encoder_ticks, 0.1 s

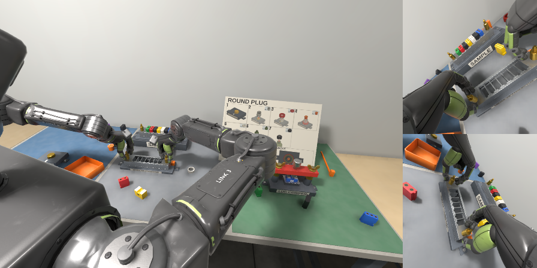R joints 90 21 -100 88 87 -44 6, 516 39 947, -1 0 -100, 47 88 -1, 23, tips 15 27 124, 24 66 125, 6 66 125, -10 40 66, -21 40 59. L joints 95 54 -107 124 46 -75 91, 469 210 947, 2 -1 -100, -98 -20 -1, 23, tips 15 -27 124, 24 -65 125, 7 -66 125, -10 -40 66, -22 -39 59. Torso joints 434. Base. Camera -27 -326 1463, 79 31 -52, 37 -93 2
3077,2292,915,3044,3042,1548,2116,23,15,27,124,24,66,125,6,66,125,-10,40,66,-21,40,59,3130,2666,833,3459,2576,1200,3085,23,15,-27,124,24,-65,125,7,-66,125,-10,-40,66,-22,-39,59,434,0,0,2048

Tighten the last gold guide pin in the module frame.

3017,2274,1006,2952,3195,1460,1761,23,15,27,124,24,65,125,7,66,125,-10,40,66,-21,40,59,3112,2599,859,3433,2605,1050,3263,23,16,-27,124,24,-65,125,7,-66,125,-10,-40,65,-21,-39,59,433,0,0,2048
